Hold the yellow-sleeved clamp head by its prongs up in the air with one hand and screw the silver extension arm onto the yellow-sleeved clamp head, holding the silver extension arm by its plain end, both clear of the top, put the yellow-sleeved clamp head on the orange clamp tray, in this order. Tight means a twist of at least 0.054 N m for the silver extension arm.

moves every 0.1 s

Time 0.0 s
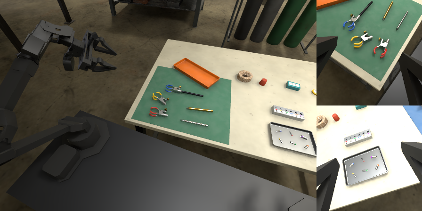C550 R652589299527558577592508462066 L459587373575562520519509402066

R500495501501500499500 L501496500501500499500
R500494503500497497500 L501496502503502500500
R499492506498493494497 L502495504506504501500
R498491512495486488500 L503496508511509504500
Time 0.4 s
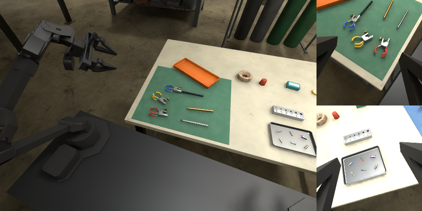C550 R652589299526558577593505464063 L459587373575563520517511402066

R497489518492477482496 L505497512515515507500
R493488527488467475500 L507498516521523510500
R491487535486458469496 L509499520526530513500
R486487542486451466500 L510501523530535514500
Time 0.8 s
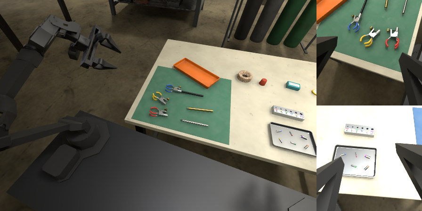C550 R651588306517563575598479495055 L460588378572567516493530405066

R482487546486447464497 L512502524532539515500
R478489548488446464500 L513502525533542515500
R473490550490445464496 L515503525533545515500
R469493549493443464500 L516503524532546514500
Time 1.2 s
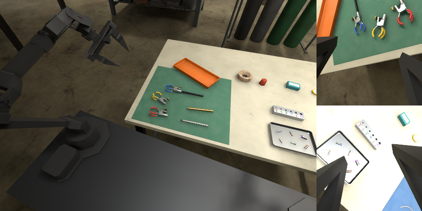C550 R645586320500572569566448554048 L464591385565575509447554434066

R466495548495443465497 L517505522530547513500
R462498546496442466500 L518506521529547512500
R459500545498441468496 L519507520528548511500
R455503543499440469500 L520509520527549510500
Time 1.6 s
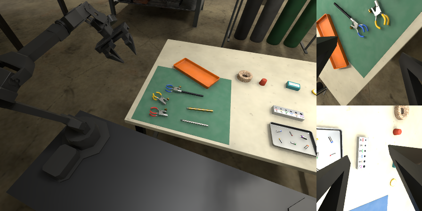C550 R632588337485581557487441580041 L469596392555584500416555498066

R452507540501440471497 L522511520526550509500
R447512537502439472500 L523513519525550509500
R443516534503438473500 L524516518525550508500
R439521531504437475500 L525519516524551507500
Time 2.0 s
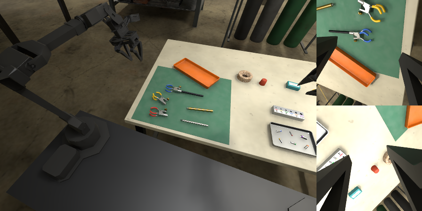C550 R616595348477587543424456547038 L476603398544590495428539557066

R436525528505437477500 L526522514522552506500
R434530525506437479500 L526525513521552506500
R433534521507437480497 L526528511520553505500
R430541515508436482500 L527533510518553505500
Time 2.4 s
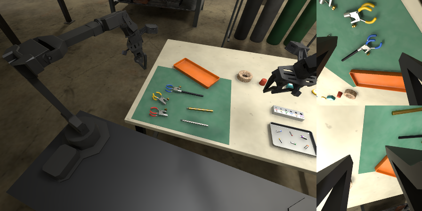C550 R596607355473592528404478481035 L483613401533594491473518595066

R428547510508436484500 L527537509517554505500
R428553505508438486500 L525542508515553504500
R431556501507441488500 L523547505513552504500
R438553497507446490500 L521546503510547504500
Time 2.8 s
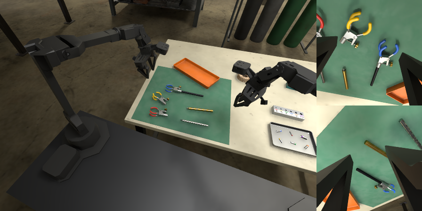C550 R575627356473595514438494422035 L490628404521597490531503595066

R447547495506453492500 L519543501508541504500
R458535495506464495500 L515534500506531503500
R469523498505475497500 L512523500505522501500
R480510501504485499500 L508513500504514500500
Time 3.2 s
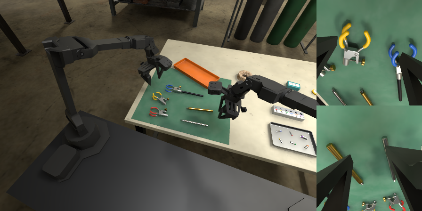C550 R564640353476597507471500404035 L493639404514598489560500580066

R488500503
R493494504503496501500
hold
hold
R494494502502500501500 L502497497501500499500
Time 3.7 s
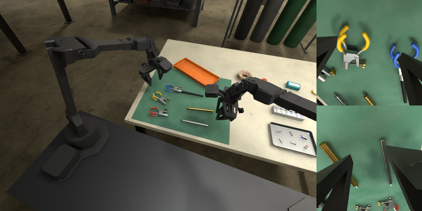C550 R562643353477597506477500403035 L494641404513599490564499577066

R491500499501501501495 L503497494501499498500
R484505496501502502500 L505502488500497498500
R474510493501501503494 L507509482500495498500
R468515492501501504500 L508518478500495498500
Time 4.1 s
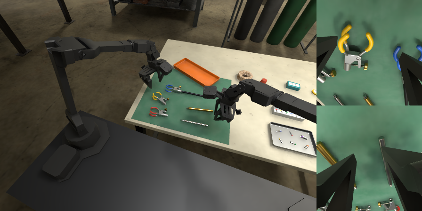C550 R559645353476597506475500403028 L494644401513599489562501579066

R467520493501500504500 L508526478499496499500
R472521495502500504500 L507526482
R481518498 L505522489500500499500
R488511500 L504515494
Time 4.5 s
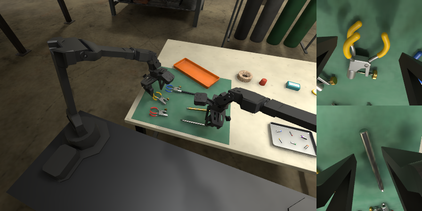C550 R551653351473596507475500403028 L496653396513598489559501580066

R493504501501500501500 L503506497
hold
L503498498500501499500
hold
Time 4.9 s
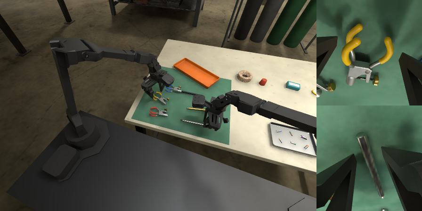C550 R550656351474596506475500403028 L496655395513598489559501581066

hold
R494492502 L502498498
R493492504503500501496 L502500498500501499497
R491493506 L502503498
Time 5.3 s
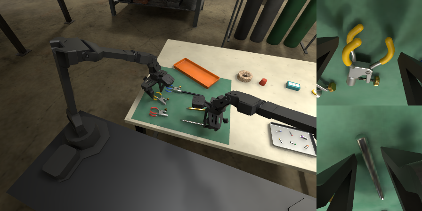C550 R550656351474596506475500403024 L496656395513598488559501580063

R489495508504500502493 L503507497500501499497
R489496508 L503508497
R490497507 L504507497
hold
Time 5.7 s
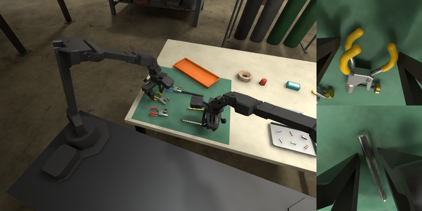C550 R549658352474596507475501403020 L496659395513598488559502580060

R492493504
R492492503502500502480 L503499498501501499460
L503499498501501499460
L503499499501501499490
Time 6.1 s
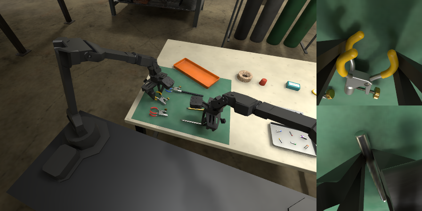C550 R549658352474596507475501403009 L496659395513598488559502580047

R494492503 L503499499501501499490
L503499499501501499490
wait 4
R495483504503500501500 L505488502502500498500
R496474504 L507478504503500497500
R497463505 L507468504
R498451506505501502500 L508459504504499496500
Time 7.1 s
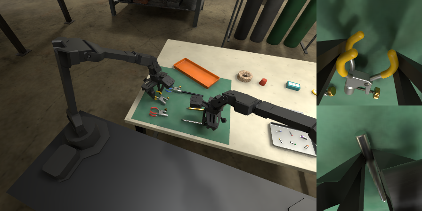C550 R549656352476597506475500403009 L496656394512598488559503581047

R499436507510502500500 L510451500505496492500
R502423508515503498500 L514448496507493487500
R510419507520503494500 L524443489510489481500
R520419507523503491500 L533443483513486477500
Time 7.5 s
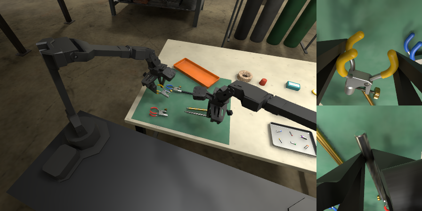C550 R553641353483597518472512405009 L500644394524597496551491586047

R533422512526504489500 L540447478513486474500
R542427518526506489500 L543452477513487474500
R535438520524505490500 L539460480511489477500
R520449520520504492500 L533466484509491481500
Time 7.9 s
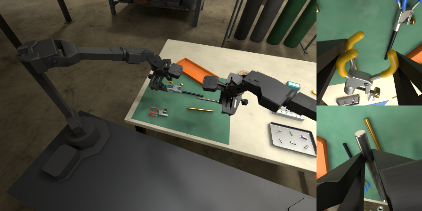C550 R563624358497591540471538412009 L512632387545588512533471590047

R504462516514502495500 L525472488507494485500
R492470512510501498500 L518477492506496489500
R487478507 L512480495504498491500
R488487505 L508482496
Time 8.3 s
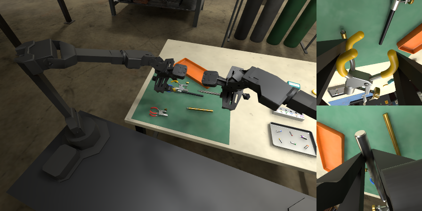C550 R563619362502588547472546416009 L517629384552583518526464590047

R492488504
L504485498
L503486498502500496500
hold
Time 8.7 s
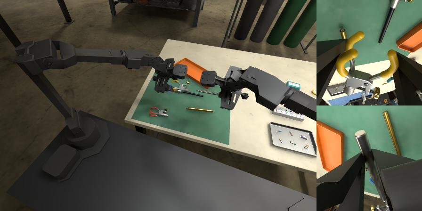C550 R563619362502588547472546416009 L518629384553583519525464590047

hold
R496489501 L503486498
R496490499504500503500
R494494499504501505500
R491498499504501505500
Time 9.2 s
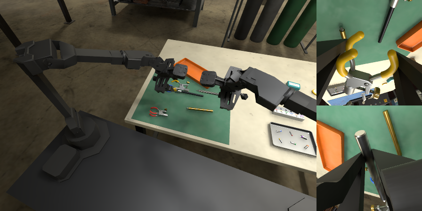C550 R562620362502588548471546416009 L518629384553583519525464590047

R488497501
R485497503
R486497504
R487494505
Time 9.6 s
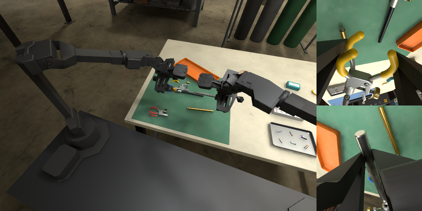C550 R560623362501588548469546417009 L518629384553583519525464590047

R489489505
R491487504
hold
hold
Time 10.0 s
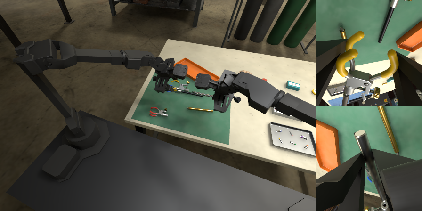C550 R558624363501587549470546417009 L518629384553583519525464590047

hold
hold
R493486503
R491485504
R490485504
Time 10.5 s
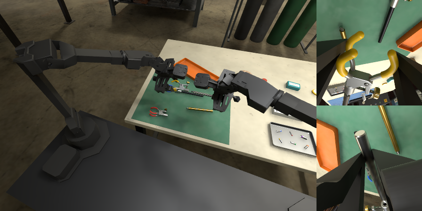C550 R557623364501587549469546417009 L518629384553583519525464590047

R490485504
R491486503
hold
hold
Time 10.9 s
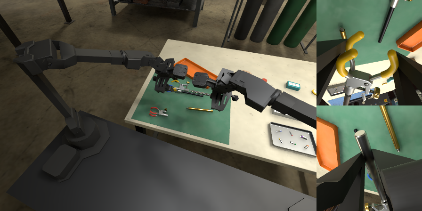C550 R556623364501587549469547417009 L518629384553583519525464590047

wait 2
R494487502
R493488502
hold
R493487502
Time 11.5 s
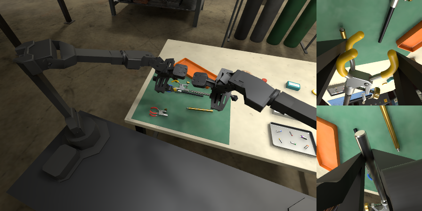C550 R556623364501587549469547417009 L518629384553583519525464590047

hold
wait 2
R494487501
R493488501
hold
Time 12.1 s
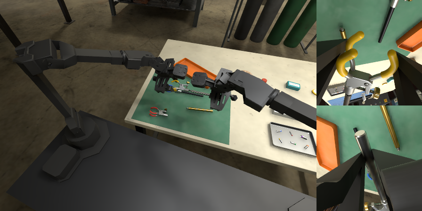C550 R555623365501587549469547417009 L518629384553583519525464590047

R492488502
R492488502
R492488502
R492488502
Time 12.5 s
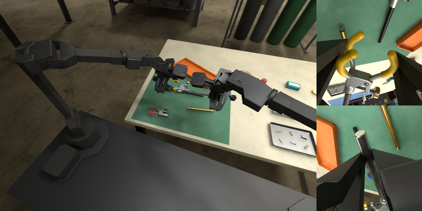C550 R555623365501587549469546417009 L518629384553583519525463590047

hold
hold
hold
L502487498503500496500
L502487499505500495500
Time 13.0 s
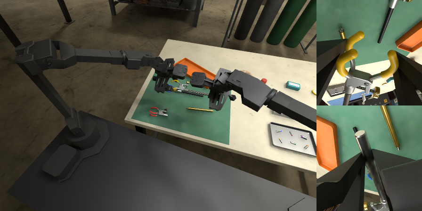C550 R554623365501587549469547417009 L518629385553583520525463589047

L501487499510499494500
L501486500514498492500
L501485500519498490500
L501484500521499489500
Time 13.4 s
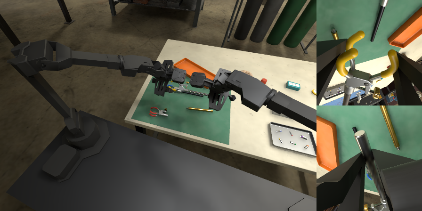C550 R554623365501587549470547417009 L517629385556576532520450584047

L501484500523499489500
L501484500524500489500
L501488501525500491500
L500491502526501492500
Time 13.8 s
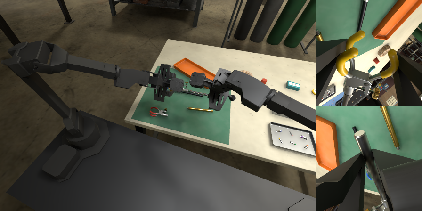C550 R554623365501587549470547417009 L517628385561562550510431572046

L500492502526501493500
L500492501527501493500
L500492501527500493500
L500492501527500493500
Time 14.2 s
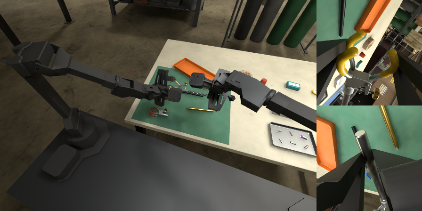C550 R554624365501587548470546417009 L517626385564541565502415552046

L501492500525500493500
L501493500522500494500
L501494499517500495500
L501495498513501496500
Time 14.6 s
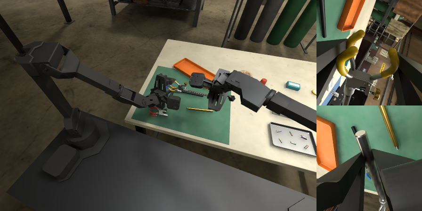C550 R554624365501587548469546417009 L517625385565524572496406535046

hold
L501496498505501499500
hold
hold
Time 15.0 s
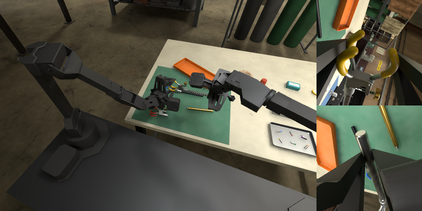C550 R554624365501587548469546417009 L517625385566518573494405529046

R496486502503499502511
R497487501503499502527
hold
R497486501503499503500
R500482499504498505500
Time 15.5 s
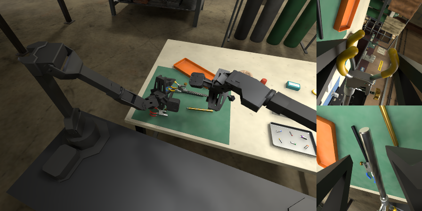C550 R553624365501587549469547417036 L517625385566519573495404529046

R504477496506495509500
R509470492510490517500
R514463490513487525500
R516466492514486528500
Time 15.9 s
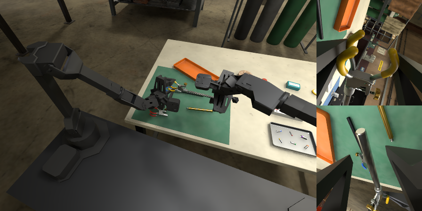C550 R554621362485584552472547416036 L517625385566519573495404529046

R515472494513488528500
R513478495513489526500
R511480496512490525500
R512481497512491524500
